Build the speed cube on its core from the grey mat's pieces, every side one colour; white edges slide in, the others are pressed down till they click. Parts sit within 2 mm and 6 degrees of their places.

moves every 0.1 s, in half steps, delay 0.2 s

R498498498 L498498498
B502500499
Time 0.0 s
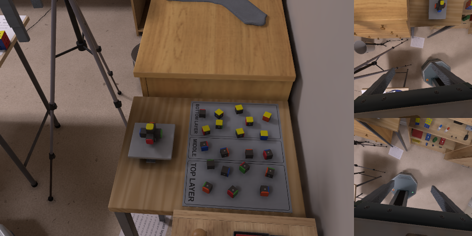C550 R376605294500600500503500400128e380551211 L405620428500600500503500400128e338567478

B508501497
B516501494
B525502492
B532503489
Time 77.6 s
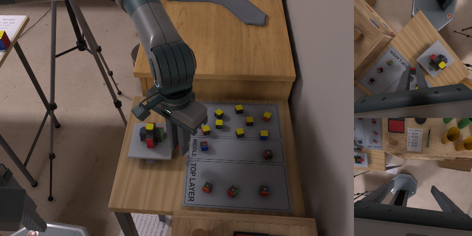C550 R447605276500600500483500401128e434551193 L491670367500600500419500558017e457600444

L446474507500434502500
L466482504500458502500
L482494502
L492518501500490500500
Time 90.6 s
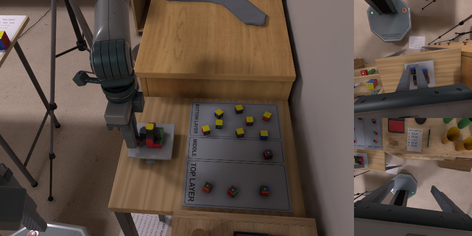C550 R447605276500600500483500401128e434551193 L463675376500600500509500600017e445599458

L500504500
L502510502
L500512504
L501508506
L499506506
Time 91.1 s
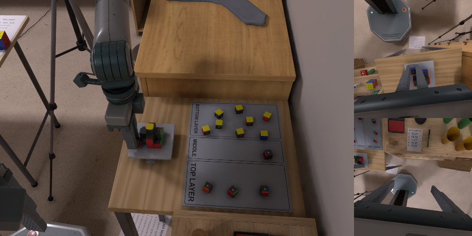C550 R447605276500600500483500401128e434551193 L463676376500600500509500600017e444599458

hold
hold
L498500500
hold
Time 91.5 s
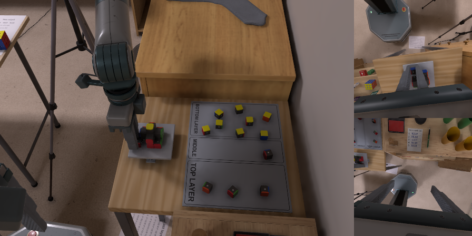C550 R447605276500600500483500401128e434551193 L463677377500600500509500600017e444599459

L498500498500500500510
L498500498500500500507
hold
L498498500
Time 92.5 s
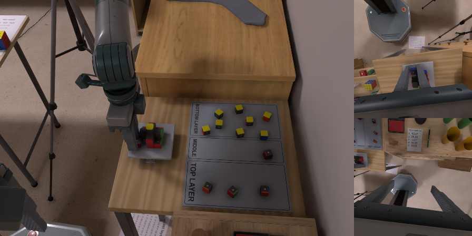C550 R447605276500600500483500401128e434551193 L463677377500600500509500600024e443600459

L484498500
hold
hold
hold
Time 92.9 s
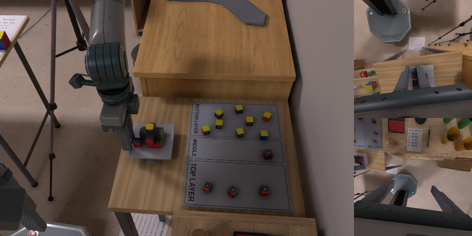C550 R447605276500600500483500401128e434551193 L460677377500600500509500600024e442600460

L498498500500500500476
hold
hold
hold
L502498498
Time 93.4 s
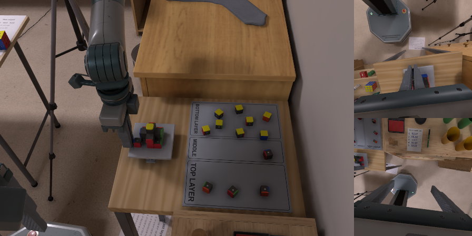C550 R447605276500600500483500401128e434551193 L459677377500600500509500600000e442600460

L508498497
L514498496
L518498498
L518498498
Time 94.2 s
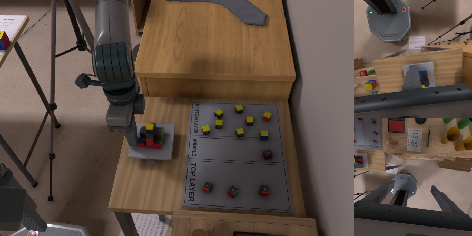C550 R447605276500600500483500401128e434551193 L463677377500600500509500600000e443600459

hold
L498494498
L494486499
L492478497e506488499
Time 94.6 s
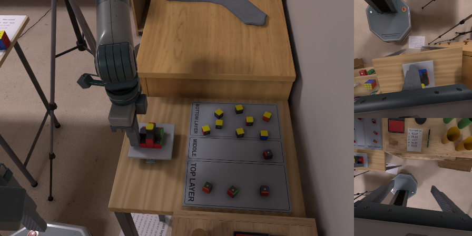C550 R447605276500600500483500401128e434551193 L464677377500600500509500600000e444600459

L493472495e510484497
L497472494
L505480491
L511488493
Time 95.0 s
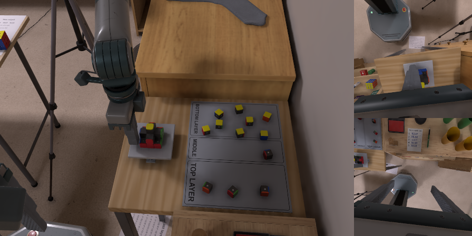C550 R447605276500600500483500401128e434551193 L464674377500600500509500600000e444598459

L517496494
L516502496
L512504499
L506506499
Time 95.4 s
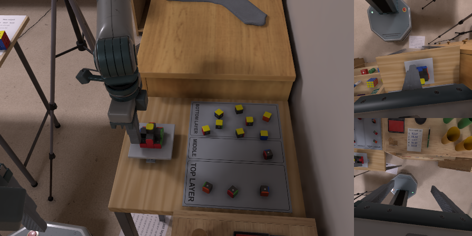C550 R447605276500600500483500401128e434551193 L466673376500600500509500600000e446597458

L502508498
L500512498
L498512498
L498512500
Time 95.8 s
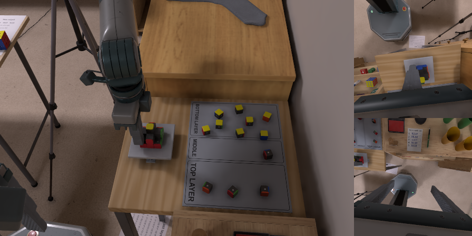C550 R447605276500600500483500401128e434551193 L467674375500600500509500600000e446598457

hold
hold
L498492500
L498468500
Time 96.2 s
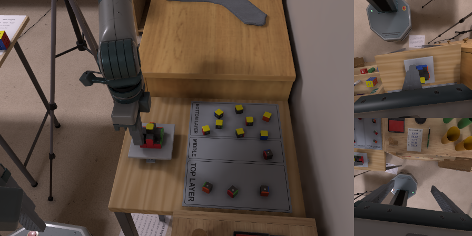C550 R446605276500600500484500401128e434551193 L467674375501600500509500600000e446598457

L498436500
L498410500
L496414498
L500434496
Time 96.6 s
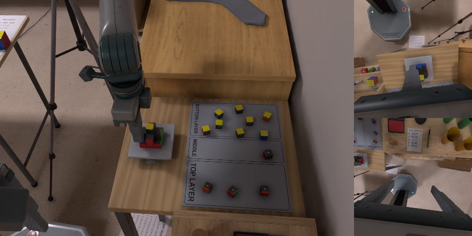C550 R447605276500600500483500401128e434551193 L467669375500600500509500600000e446597458

L515464488500506500500
L536490478500514500526e529494472
L566512462500524500500e543504454
L592526444500534500500
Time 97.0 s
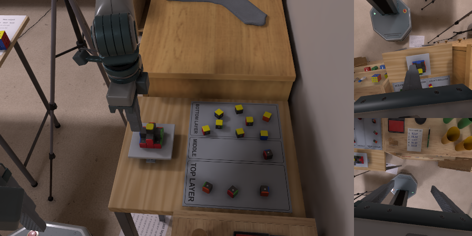C550 R447605276500600500483500401128e434551193 L469659374500600500511500599012e449592457

L615532432500542500500
L627536422500546500500
L635538417500550498500
L639540417500550498500
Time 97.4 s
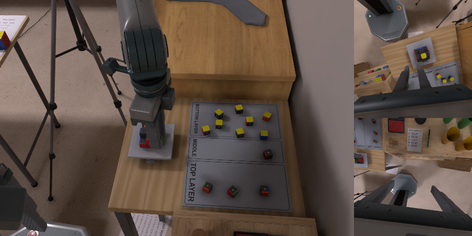C550 R447605276500600500483500401128e434551193 L483663366499600500528500596026e455593449

L641540416500552498500
L639538417500550496500
L629538422500548496500
L617536431500542496500
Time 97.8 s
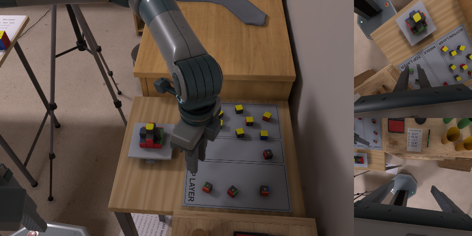C550 R447605276500600500483500401128e434551193 L505670354498600500553501585026e466596432

L590530447500534496500
L564520464500524496500
L536510480
L517504492
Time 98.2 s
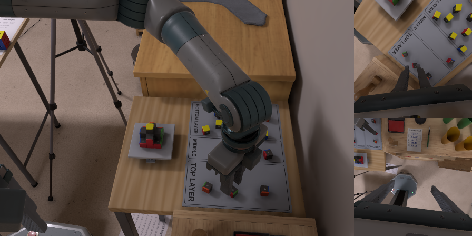C550 R447605276500600500483500401128e434551193 L523675343499600500570501571026e473598414

hold
hold
hold
hold
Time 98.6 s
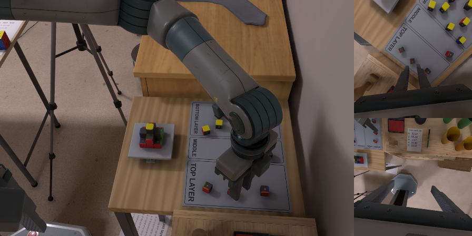C550 R447605276500600500483500401128e434551193 L526677341500600500573500568026e475598409

hold
hold
L496498502
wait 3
L498508500
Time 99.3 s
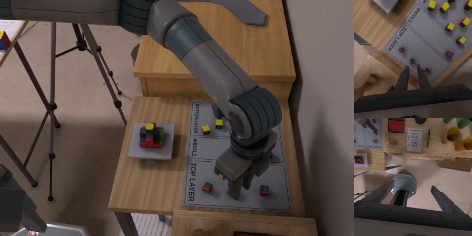C550 R447605276500600500483500401128e434551193 L526677342500600500573500568026e475598410

L498518500
L498528500
L498530500
L498526500
L498520500
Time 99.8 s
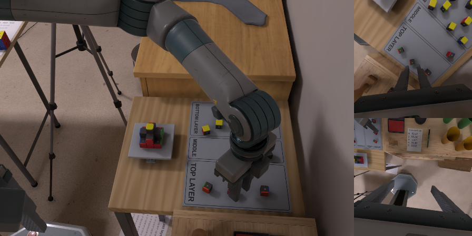C550 R447605276500600500483500401128e434551193 L526679342500600500573500568026e474599409

L498512500
L498506500
hold
hold
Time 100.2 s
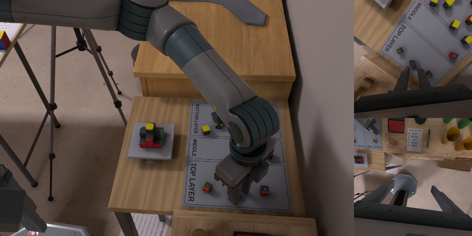C550 R447605276500600500483500401128e434551193 L526683342500600500573500568026e474601408

L498498500500500500486
hold
hold
hold
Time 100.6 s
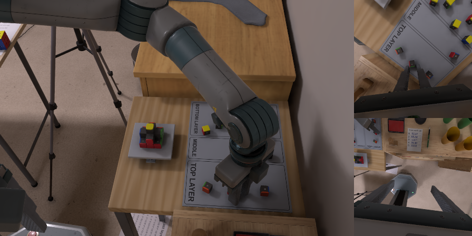C550 R447605276500600500483500401128e434551193 L526683342500600500573500568017e474602408

L498498500500500500492
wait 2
L487484510500496500500
L474466519500488500500
L450438538500476500500e490470564
L427422559500462500500
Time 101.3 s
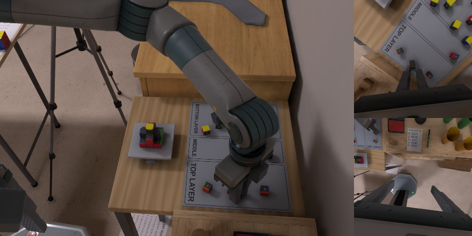C550 R447605276500600500483500401128e434551193 L525683342500600500572500569017e474602408

L401426579500450500500
L382444593500442502500
L371468600500436502500
L367486603500434504500
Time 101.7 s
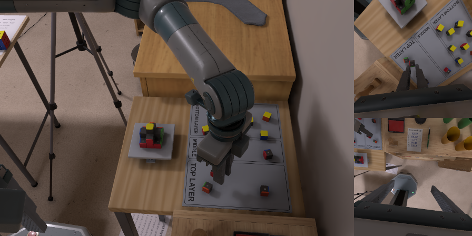C550 R447605276500600500483500401128e434551193 L512671353501600500554499584017e469596427

L375494596500438504500
L388498586500444504500
L411498567500456502500
L437500546500468502500
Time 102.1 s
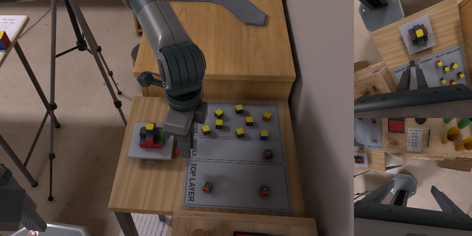C550 R447605276500600500483500401128e434551193 L495669366501600500526500597017e460596442

L463500527
hold
hold
L496498500
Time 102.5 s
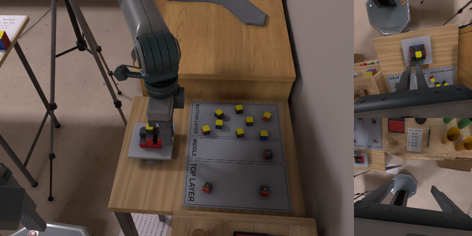C550 R447605276500600500483500401128e434551193 L485669374500600500509500600017e452596452

hold
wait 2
L496504500
L494510503
L495512505
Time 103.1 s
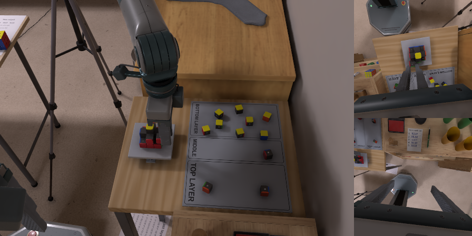C550 R447605276500600500483500401128e434551193 L485669374500600500509500600017e452596452

L495510507
L495506505
L492504503
hold
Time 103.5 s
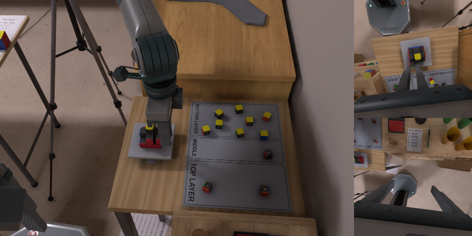C550 R447605276500600500483500401128e434551193 L484671375500600500509500600017e451597453

L496500500500500500510
L496500500500500500507
hold
L496498500
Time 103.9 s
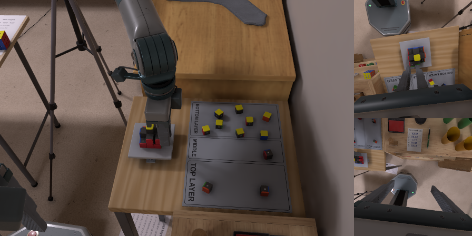C550 R447605276500600500483500401128e434551193 L484672375500600500509500600027e450597453

hold
hold
L504498500
L512496497
L514496496
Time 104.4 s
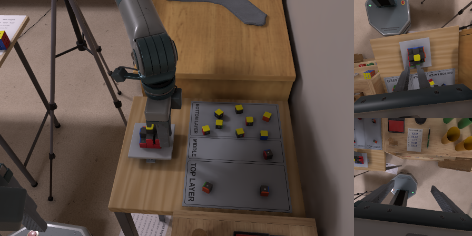C550 R447605276500600500483500401128e434551193 L484672375500600500509500600024e450597453

L509496495
hold
L499498494
hold
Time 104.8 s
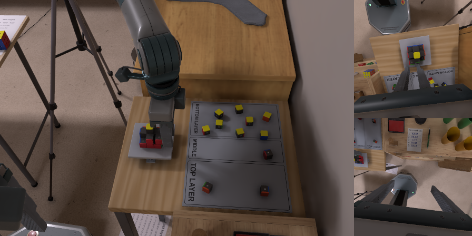C550 R447605276500600500483500401128e434551193 L486672375500600500509500600024e451597452

L498498496500500500476
hold
hold
hold
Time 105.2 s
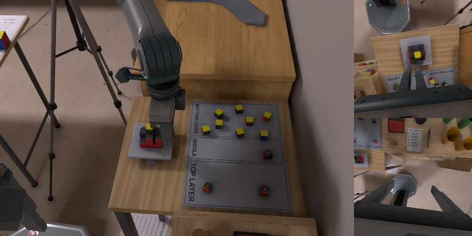C550 R447605276500600500483500401128e434551193 L486672374500600500509500600000e452597452

L496498500
L492498501
L488498501e500494502
L486498500
L488498499
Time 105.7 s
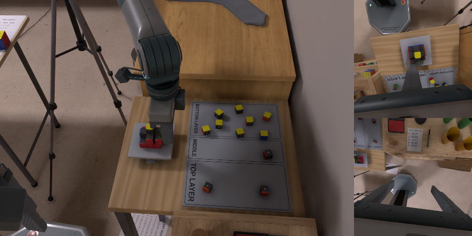C550 R447605276500600500483500401128e434551193 L486672374500600500509500600000e451597452

L490498499
L492498501
hold
L498494500
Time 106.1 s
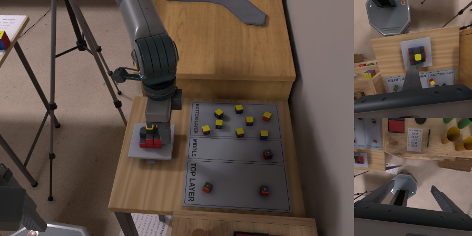C550 R447605276500600500483500401128e434551193 L484672374500600500509500600000e451596453

L502486500
L502480498
L500476498
L492480497
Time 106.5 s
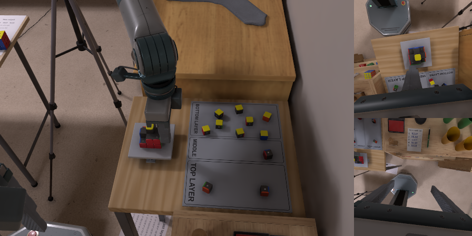C550 R447605276500600500483500401128e434551193 L484671375500600500509500600000e451596453

L484488498
L478496499
L478502499
L484506500
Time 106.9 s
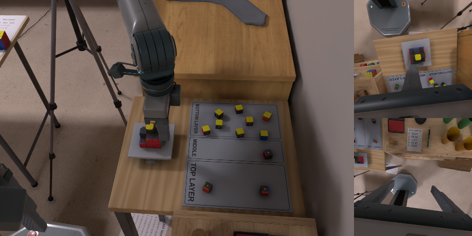C550 R447605276500600500483500401128e434551193 L483668374500600500509500600000e451595453

L490508499
L494510499
L496510498
L496512500
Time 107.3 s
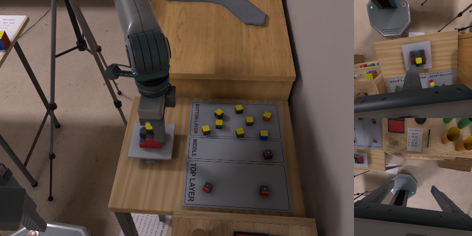C550 R447605276500600500483500401128e434551193 L481669374500600500509500600000e450596454

hold
hold
L498502500
L504490500500504500500
L522480499500514500500
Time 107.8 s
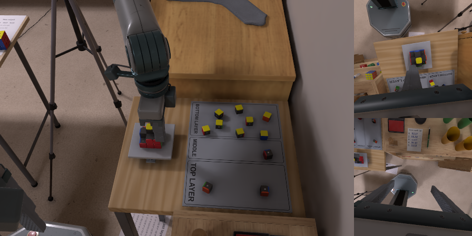C550 R446605276500600500483500401128e434551193 L481669374500600500509500600000e450596454

L546470498500526500526
L578464498500546500500
L608466497500562500500
L633476498500574498500
